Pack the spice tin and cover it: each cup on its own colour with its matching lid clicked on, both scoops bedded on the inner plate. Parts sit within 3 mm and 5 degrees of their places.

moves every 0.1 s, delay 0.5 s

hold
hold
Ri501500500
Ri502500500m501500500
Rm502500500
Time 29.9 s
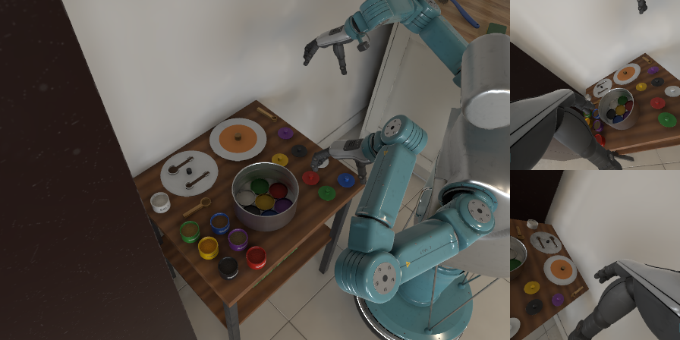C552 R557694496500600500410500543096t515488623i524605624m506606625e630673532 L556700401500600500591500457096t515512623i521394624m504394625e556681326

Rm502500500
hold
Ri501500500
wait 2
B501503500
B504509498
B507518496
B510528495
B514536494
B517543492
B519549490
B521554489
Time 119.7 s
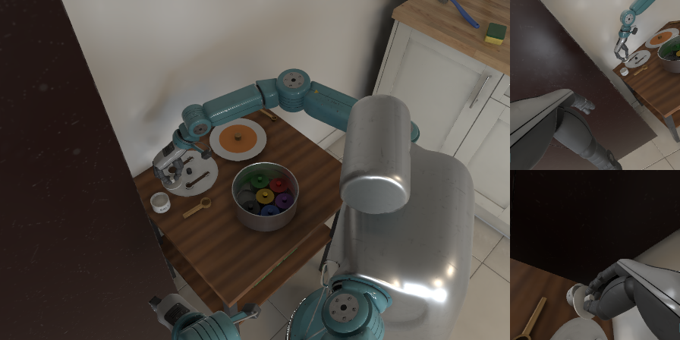C552 R439748430501600499404500470006t515535624i524556626m507556625e529691461 L471696306500600500575500434096t515512623i521394624m504394625e523684238

hold
hold
R500508501500500502500
R500514502499500503500
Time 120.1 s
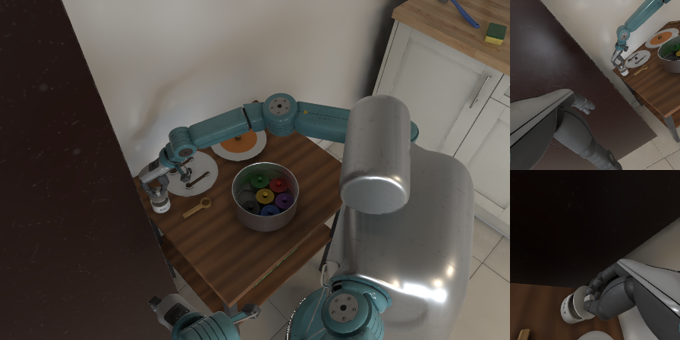C552 R429761427500600499400500491006t515535624i524556626m507556625e522698446 L471696306500600500575500434096t515512623i521394624m504394625e522684238

R500514502
R500511501500500501500
R499509500
R500509500
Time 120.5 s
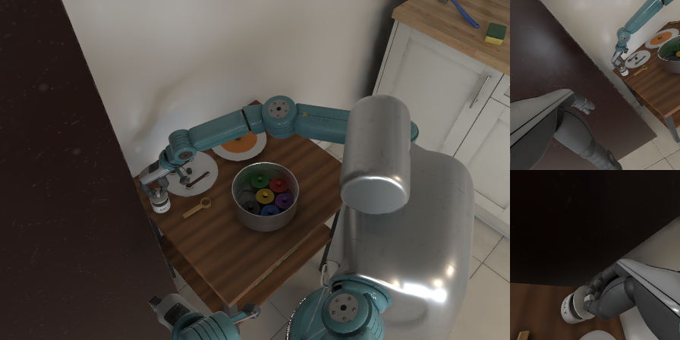C552 R428761427500600500400500491006t515535624i524556626m507556625e521698446 L471696306500600500575500434096t515512623i521394624m504394625e522684238

R500511500
R500513500
R501513500
hold
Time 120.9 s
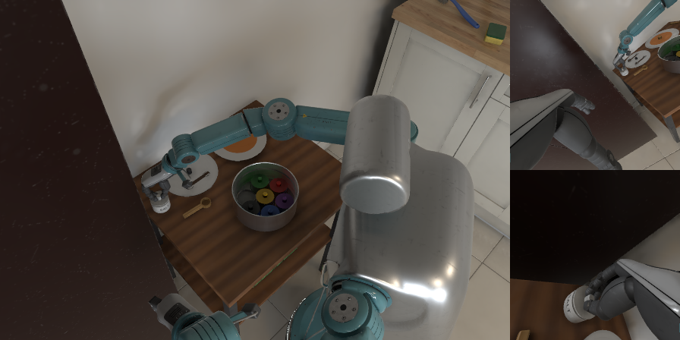C552 R428767427497600499400497491006t515535624i524556626m507556625e522701446 L471696306500600500575500434096t515512623i521394624m504394625e522684238

hold
R501506500
R501499501
R502489501500499500500
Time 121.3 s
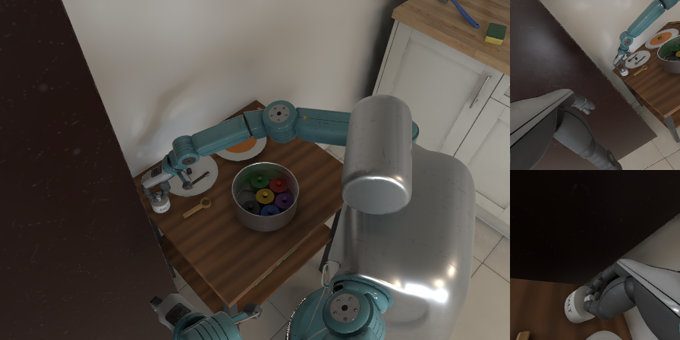C552 R428767427496600499400496491006t515535624i524556626m507556625e522702445 L472696306500600500575500434096t515512623i521394624m504394625e523684238

R506480501500496500500
R515474501500490500500
R524474502500485500500e515479535
R531476504500482500500
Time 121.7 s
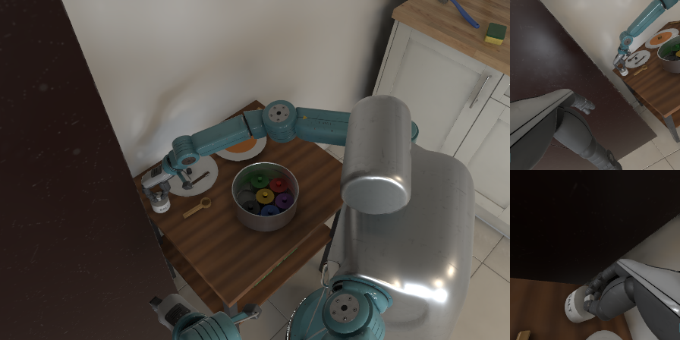C552 R428767427497600499400497491006t515535624i524556626m507556625e522702446 L471696306500600500575500434096t515512623i521394624m504394625e522684238

R535480504500481499500
R536482503500481499500
R537485503500481499500
R538487504500481499500
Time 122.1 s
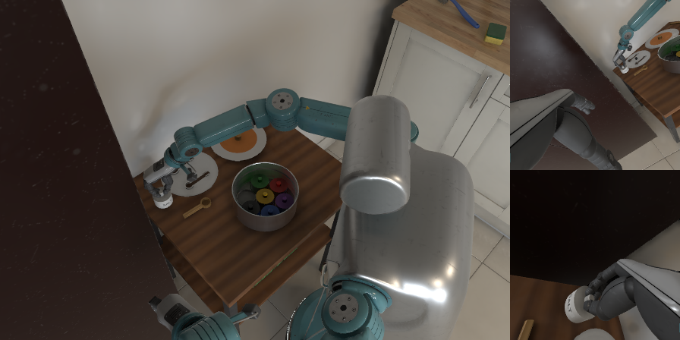C552 R434758428497600499402497478006t515535624i524556626m507556625e526695456 L471696306500600500575500434096t515512623i521394624m504394625e522684238

R538487504500481499500e525496524
R538488504500481499500e523496521
R538488503500481499500
R538489503500481499500
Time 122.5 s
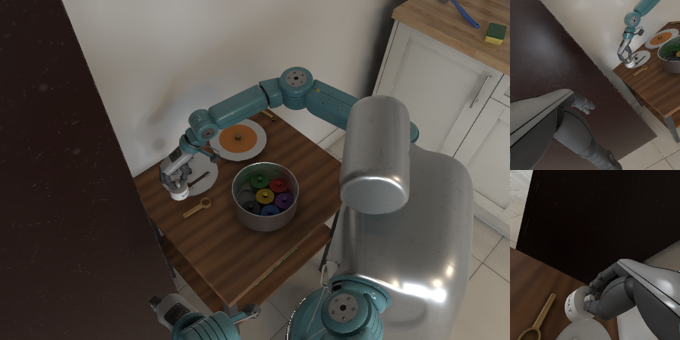C552 R449750430498600499412498453006t515535624i524556626m507556625e536691471 L471696306500600500575500434096t515512623i521394624m504394625e522684238

R538490504500482499500
R539491504500482499500
R539492504500481499500
R540494504500481499500e520499511
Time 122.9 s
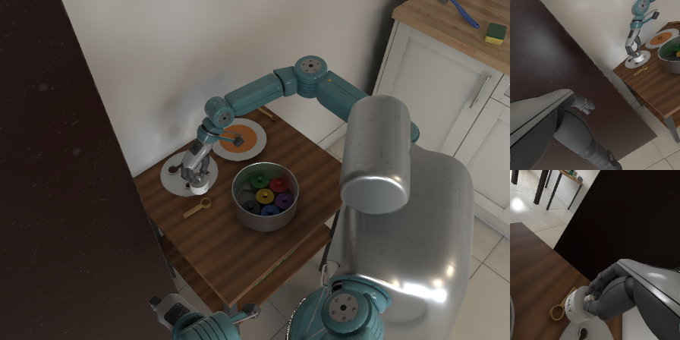C552 R465745431498600499428498431006t515535624i524556626m507556625e546690480 L471696306500600500575500434096t515512623i521394624m504394625e522684238

R539497504500481499500e520499510
R533504503500483499500
R525510502500485499500
R514508501500491499500
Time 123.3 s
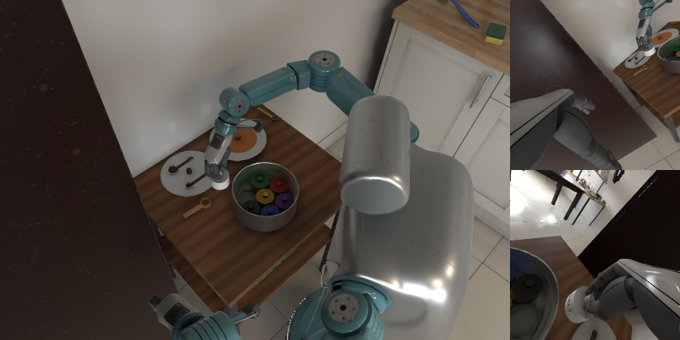C552 R479741433499600500446499416006t515535624i524556626m507556625e553691485 L471696306500600500575500434096t515512623i521394624m504394625e522684238

hold
R501500500
hold
hold
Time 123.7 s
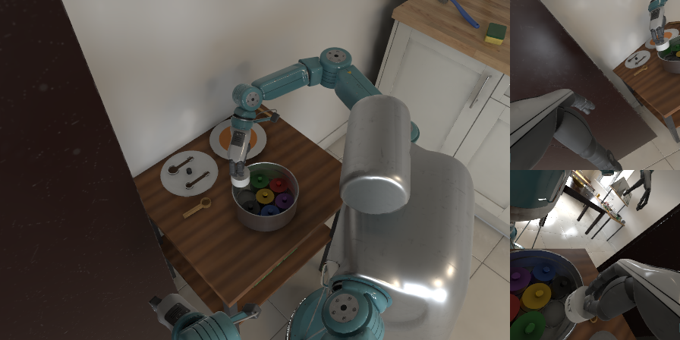C552 R495742434499600500471499404006t515535624i524556626m507556625e563692490 L471696306500600500575500434096t515512623i521394624m504394625e522684238

R500516500499500499500
R500532499498500499500
R500539499
R500537500e497514498
R500531500e497510498
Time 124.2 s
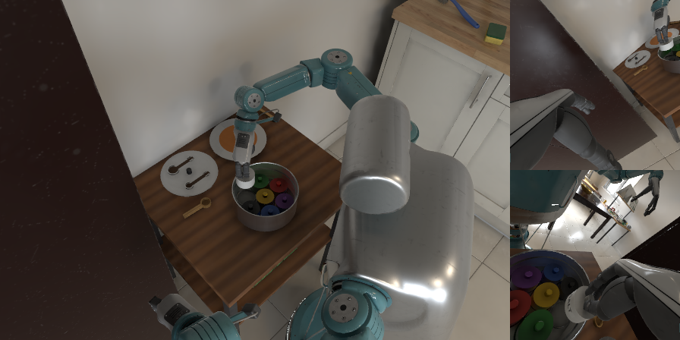C552 R497743434500600499474499403006t515535624i524556626m507556625e563693490 L471696306500600500575500434096t515512623i521394624m504394625e522684238

R500523500500500500500
R500517500
R500512500
R500507500
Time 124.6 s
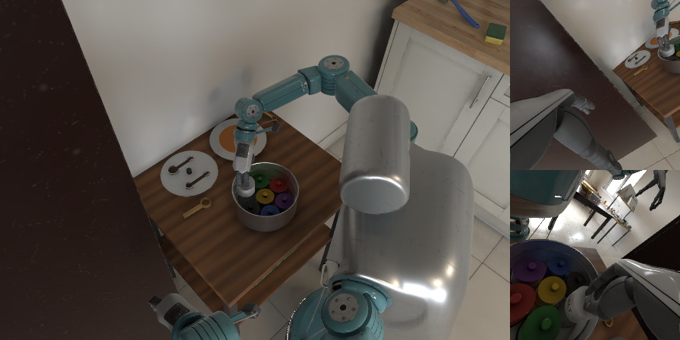C552 R497756434501600498474498403006t515535624i524556626m507556625e563698490 L471696306500600500575500434096t515512623i521394624m504394625e522684238

hold
hold
hold
R500501500t501508498i499496499m499497499
